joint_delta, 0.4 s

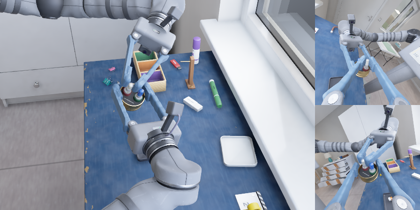R joints 42 23 -42 74 -70 87 -100, 538 19 202, -21 97 7, 96 22 -20, 55. L joints 63 24 -55 63 -86 113 -92, 540 17 230, -47 -84 -28, -84 32 44, 10. Camera 488 -600 713, 13 73 -67, 98 -17 0

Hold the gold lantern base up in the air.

R503502503500504502503490 L506497497498496501507490
